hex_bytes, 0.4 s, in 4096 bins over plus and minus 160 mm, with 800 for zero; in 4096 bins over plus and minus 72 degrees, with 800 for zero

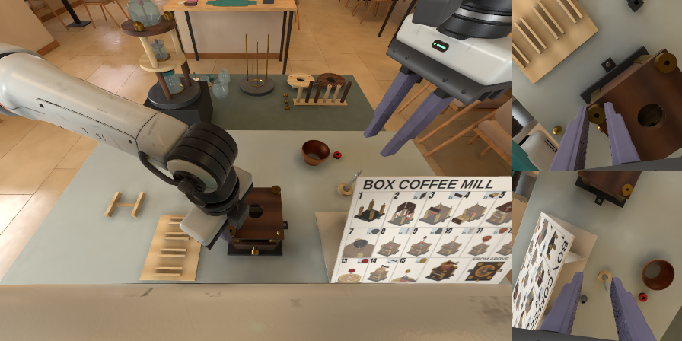R 229 234 237, 0 100 0, -27 0 96, 38. L -57 414 128, 0 100 0, 50 0 86, 22. Base. Head 0 54. Camera 537, 0 81 58, 100 0 0

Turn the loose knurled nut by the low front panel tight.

800800800800800800B308018037F6802800D49FF2800800800800800
